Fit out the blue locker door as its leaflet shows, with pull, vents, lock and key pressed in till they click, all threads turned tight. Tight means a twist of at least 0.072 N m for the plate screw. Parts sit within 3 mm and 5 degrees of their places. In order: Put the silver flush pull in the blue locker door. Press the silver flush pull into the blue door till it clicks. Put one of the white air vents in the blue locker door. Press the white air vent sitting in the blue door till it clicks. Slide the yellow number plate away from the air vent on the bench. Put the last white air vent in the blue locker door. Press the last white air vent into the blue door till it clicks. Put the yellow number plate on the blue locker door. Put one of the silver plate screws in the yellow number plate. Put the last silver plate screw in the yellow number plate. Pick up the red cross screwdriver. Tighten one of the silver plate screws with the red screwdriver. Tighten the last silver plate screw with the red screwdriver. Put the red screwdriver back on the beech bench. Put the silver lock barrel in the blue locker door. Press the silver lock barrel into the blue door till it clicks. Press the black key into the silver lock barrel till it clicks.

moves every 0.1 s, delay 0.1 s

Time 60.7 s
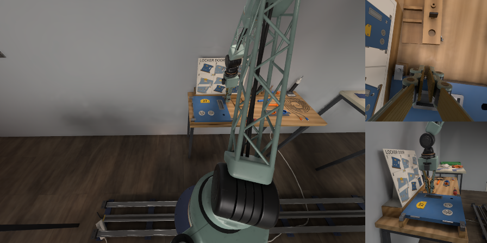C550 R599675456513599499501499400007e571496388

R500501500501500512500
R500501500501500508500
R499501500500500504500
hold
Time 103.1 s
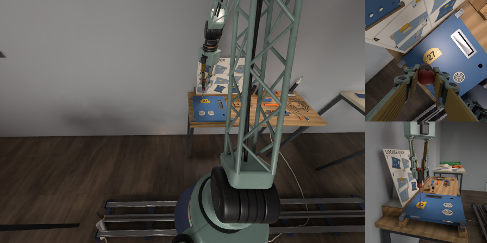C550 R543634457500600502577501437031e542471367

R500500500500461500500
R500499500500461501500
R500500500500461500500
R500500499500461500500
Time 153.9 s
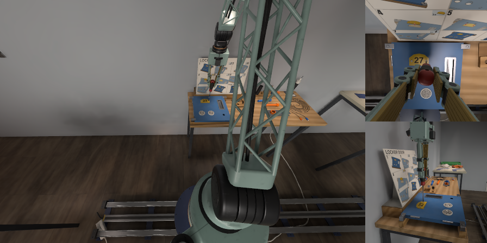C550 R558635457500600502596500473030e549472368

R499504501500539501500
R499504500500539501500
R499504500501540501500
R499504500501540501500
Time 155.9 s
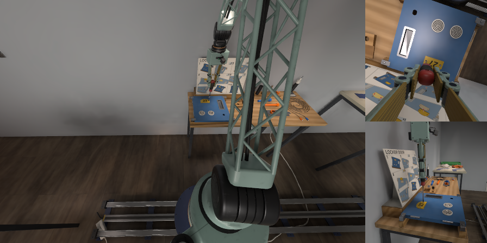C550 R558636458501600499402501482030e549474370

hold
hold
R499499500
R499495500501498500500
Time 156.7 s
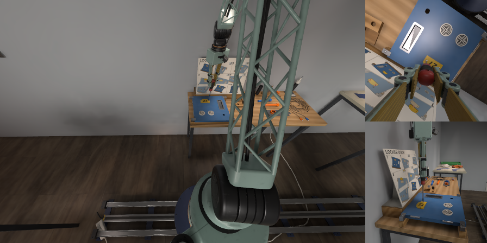C550 R558634458502600499417501445030e549473369

R500499500500460501500
R500500500500460500500
R499501500500460500500
R499500499500460500500
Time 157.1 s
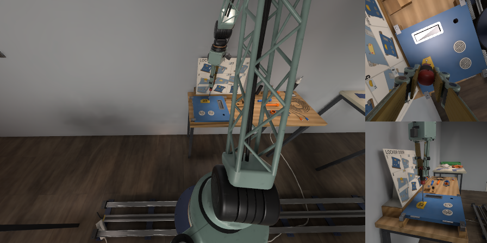C550 R558634458501600500464501407030e549472368

R500500499500461500500
R500500499500462500500
R500500500500462500500
R500500500500461500500
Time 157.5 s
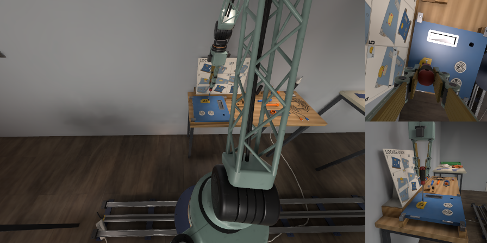C550 R557634457501600501522501402030e549472368

R500500500500461500500
R500500500500461500500
R500499500500461500500
R501499500500462500500
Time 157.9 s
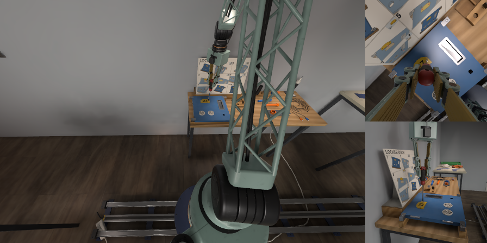C550 R557634457500600502578501438030e549472367

R501500500500462500500
R500500500500461500500
R500500499500461500500
R500500499500462500500
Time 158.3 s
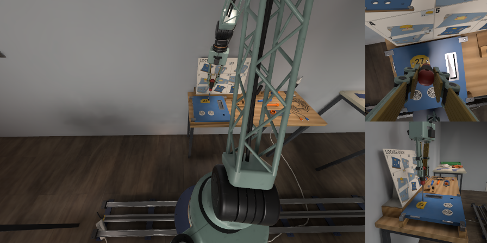C550 R558634457499600501599501484030e550472367

R501500500500462500500
R501500500500461500500
R500500500500461500500
R500500500500460500500
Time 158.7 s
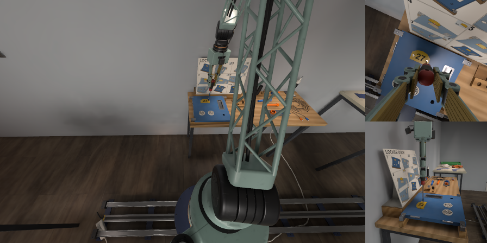C550 R558634457498600501587501549030e550472368

R500500500500460500500
R501500500500460500500
R501500500500459500500
R500500500500459500500
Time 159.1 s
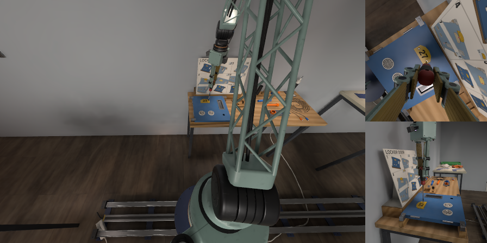C550 R558634457498600500542501591030e550473368

R500500500500460500500
R500500500500460500500
R500500501500460500500
R500501501500469500500
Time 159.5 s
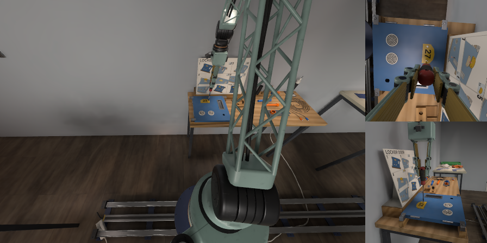C550 R558634458499600499484501599030e550473369

R500504500500485500500
R500506500
R500505500
hold
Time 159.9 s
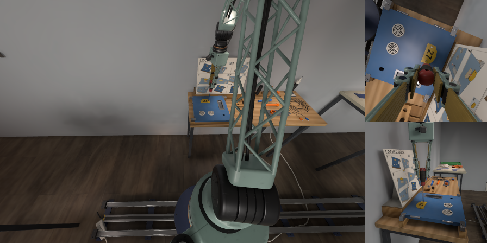C550 R558636458499600499477501597030e550474370

R500504500500500500500
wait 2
R500504500500517500500
R500504499500535500500
R500504499500541500500
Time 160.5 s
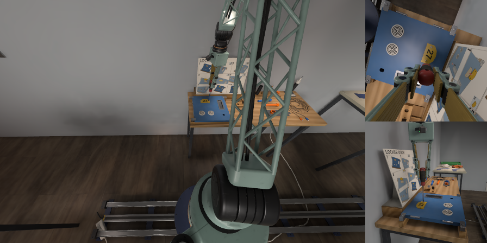C550 R558636458499600499502501600030e550474370

R500504499500541500500
R500504500500542500500
R500504500500542500500
R499504500500541501500
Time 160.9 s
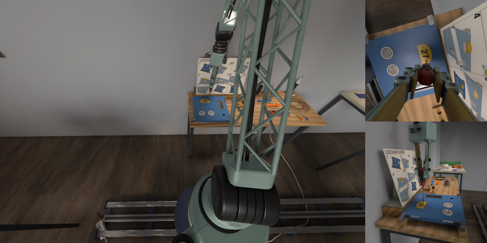C550 R558636458499600500553501585030e550473369

R499504499500541501500
R499504499500541501500
R499504499500541501500
R499504500500540501500
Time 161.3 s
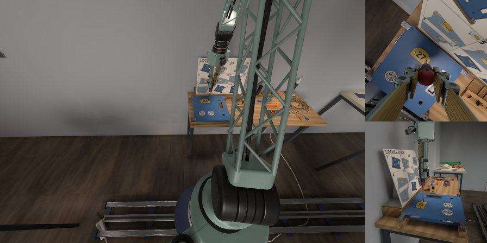C550 R558636457499600501592500539030e550473369

R499504500500540501500
R499504500500540501500
R499504501500540501500
R499504500500539501500
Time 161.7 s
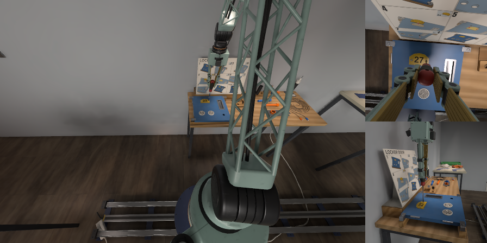C550 R558636457501600502598500480030e549473368

R500504500500539501500
R500504500501540501500
R499504501500540501500
R499504501500540501500
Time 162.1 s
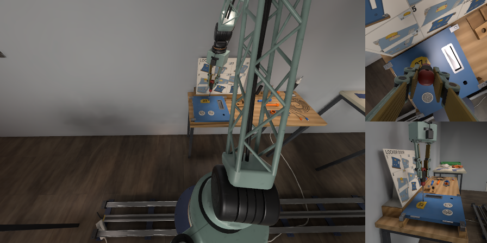C550 R558636457501600502570500429030e549473369

R499504501501540501500
R499504500501540501500
R499504501501539501500
R499504501501539501500
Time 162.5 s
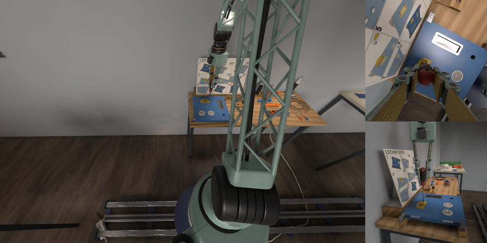C550 R558636458502600501519500402030e549473369

R499504500501540501500
R499504500501540501500
R500504500501540501500
R500504500501541501500
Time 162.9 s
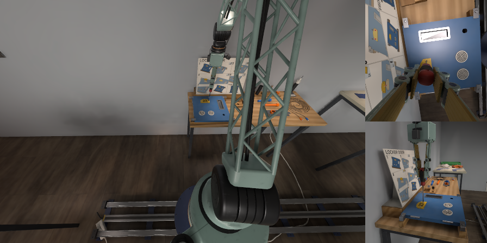C550 R558636458502600500454501411030e549473370

R499504501501542500500
R499504501501542500500
R499504500501541500500
R500504500501541501500
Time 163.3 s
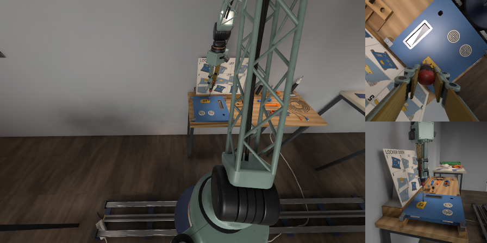C550 R558636458502600499414501448030e549474370

R500504500501532501500
R500504500501516500500
hold
R499504501
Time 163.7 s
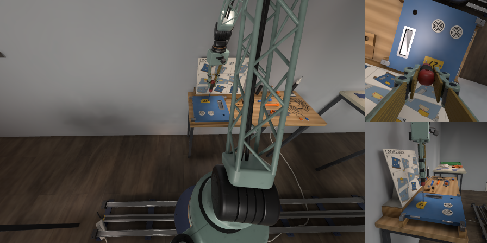C550 R558636458501600499402501482030e549474370

hold
R500501501
R500497500
R500494500501491500500
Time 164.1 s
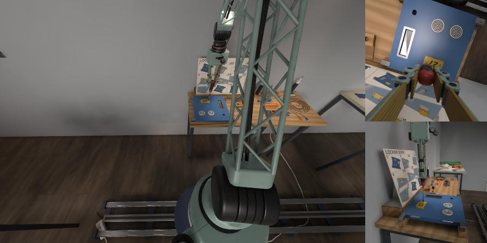C550 R558636458501600498402501482030e549474370

R499494500501475500500
R499497500500464500500
R500500500499460500500
R500500500499460500500
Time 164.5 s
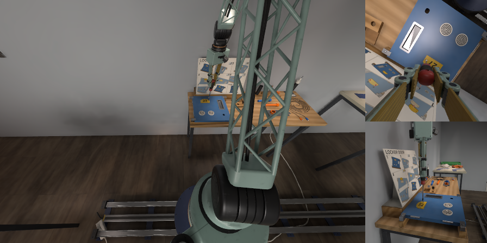C550 R558634458502600500417501445030e549473369

R499500500500460500500
R499500500500460500500
R500500500500460500500
R500500500500461501500
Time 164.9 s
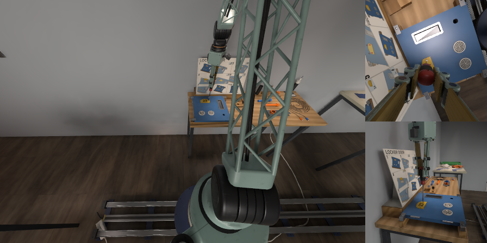C550 R558634458502600500471501404030e549472368

R500500499500461501500
R500500499500461500500
R500500500500462500500
R500500500500462500500
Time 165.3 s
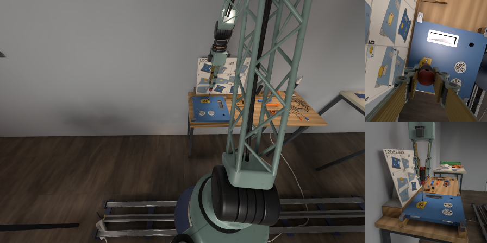C550 R557634457501600501522501403030e549472368

R500500500500461500500
R500500500500461500500
R500500500500461500500
R500500500500461500500
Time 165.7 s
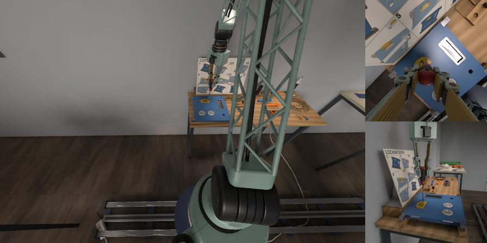C550 R558634457500600502573501432030e549472368

R500500500500462500500
R501499500500462500500
R501500499500461500500
R501500499500461500500
